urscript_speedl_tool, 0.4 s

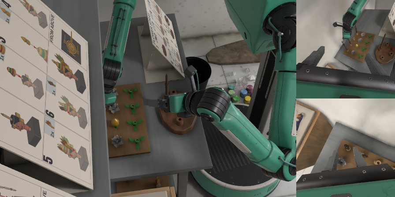R -265 1235 882, -37 87 -33, -67 0 74, 40. L 0 945 726, -64 55 53, 77 44 47, 110. Camera 1467, -4 79 61, 100 5 0

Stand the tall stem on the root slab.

speedl(in_tool([-0.002, 0.002, 0.091, 0.00, -0.01, 0.00]), a=5) # right
rq_move(195) # right
speedl(in_tool([0.000, 0.000, 0.000, 0.00, 0.00, 0.00]), a=5) # left
rq_move(0) # left
